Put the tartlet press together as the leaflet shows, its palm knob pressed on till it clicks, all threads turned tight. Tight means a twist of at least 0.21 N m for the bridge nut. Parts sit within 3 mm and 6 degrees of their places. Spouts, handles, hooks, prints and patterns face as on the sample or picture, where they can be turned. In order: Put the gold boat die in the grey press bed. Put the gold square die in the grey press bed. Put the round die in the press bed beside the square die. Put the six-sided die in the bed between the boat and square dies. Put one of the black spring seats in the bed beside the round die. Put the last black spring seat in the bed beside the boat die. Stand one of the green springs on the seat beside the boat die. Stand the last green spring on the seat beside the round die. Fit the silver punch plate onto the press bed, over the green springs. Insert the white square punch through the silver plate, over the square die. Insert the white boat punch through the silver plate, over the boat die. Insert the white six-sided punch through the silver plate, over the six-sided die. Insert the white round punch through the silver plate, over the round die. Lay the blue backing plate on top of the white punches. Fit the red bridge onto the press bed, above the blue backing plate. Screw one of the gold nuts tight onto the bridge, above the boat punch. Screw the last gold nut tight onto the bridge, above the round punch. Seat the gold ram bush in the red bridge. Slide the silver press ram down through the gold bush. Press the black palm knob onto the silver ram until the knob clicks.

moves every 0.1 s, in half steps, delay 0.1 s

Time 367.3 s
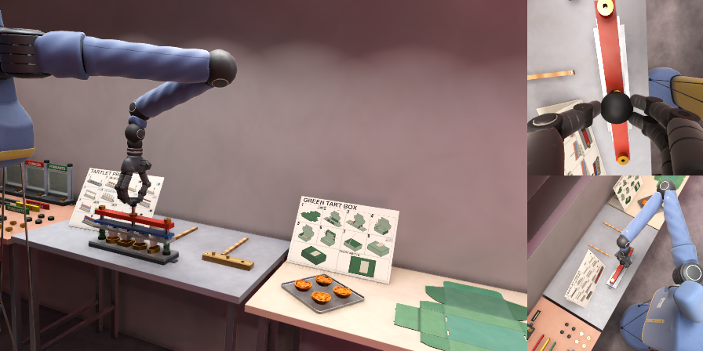C510 R376598625500600499447500415042t500468675i515532677m485532677e459468575

R497494498t500498500i500502500m500502500
R497480498t500497500i500503500m500503500e505490484
R496460500t500497500i500504500m500504500e506476482
R494438503t500488500i500512500m500512500
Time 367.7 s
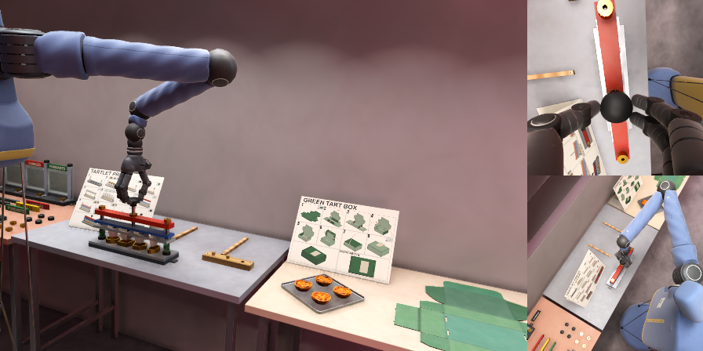C510 R376597625500600499447499415047t500466676i515535678m485535678e459467574

R486426504t500484501i500515500m500515500
R475422511
R465420521e490458522
R461426523e488454528
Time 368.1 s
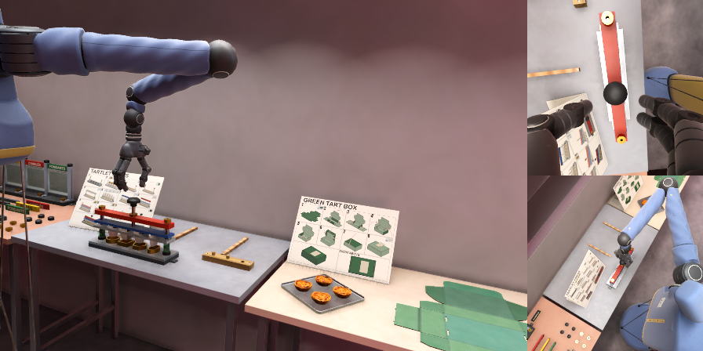C510 R374581627500600500447500415075t500451676i515548678m485548678e459460574

R465434521e489460523
R470448515t500499500
R479466508
R489482503
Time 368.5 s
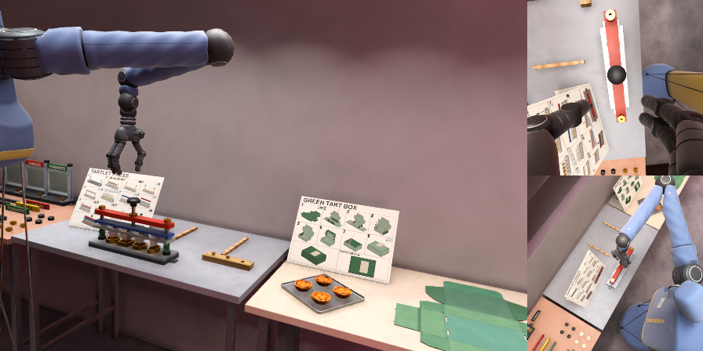C510 R367567631500600500447500415079t500449676i515550678m485550678e455451582

hold
hold
hold
hold
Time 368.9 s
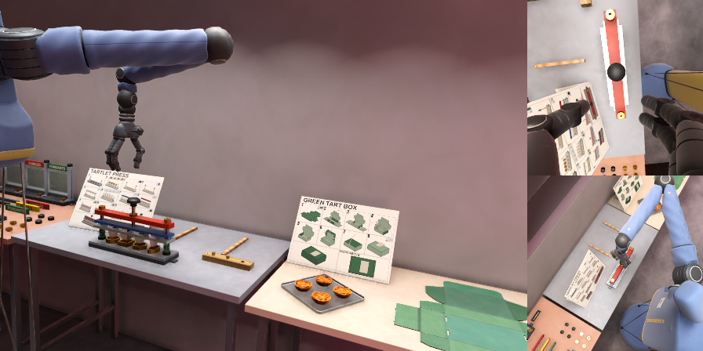C510 R366565632500600499447499415080t500448676i515550678m485550678e455450583

hold
hold
hold
hold
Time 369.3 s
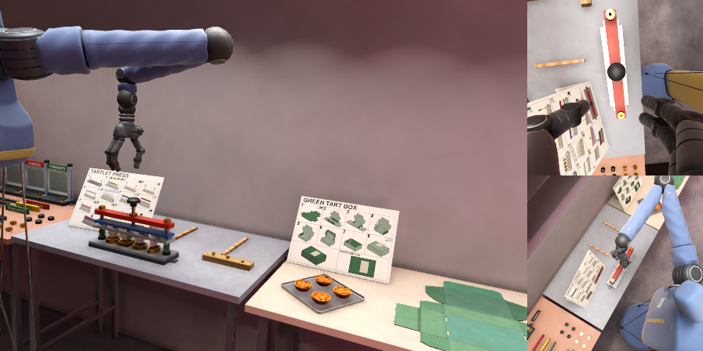C510 R366566632500600499447499415080t500448676i515550678m485550678e454449583

hold
hold
hold
hold
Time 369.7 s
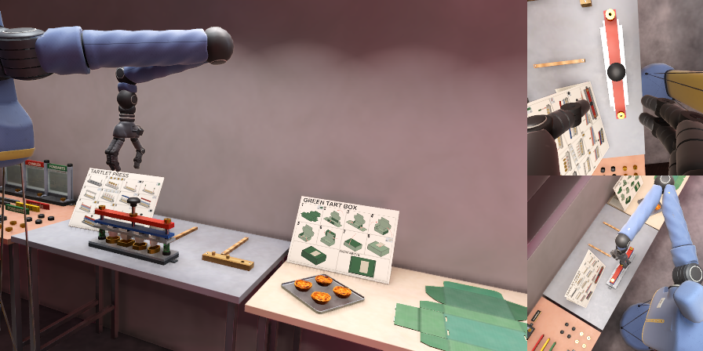C510 R366566632500600499447499415080t500448676i515550678m485550678e454449583

hold
hold
hold
hold
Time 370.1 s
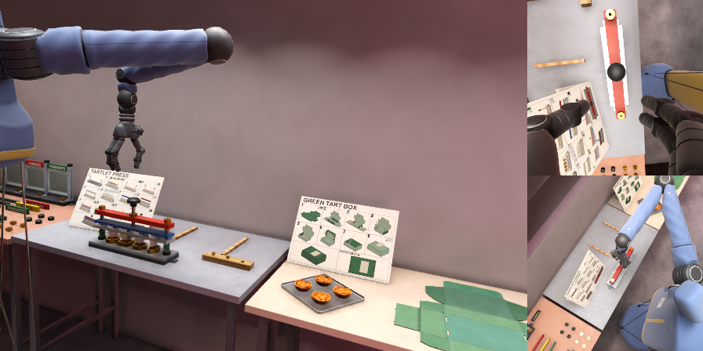C510 R366566632500600499447499415080t500448676i515550678m485550678e454449583

done
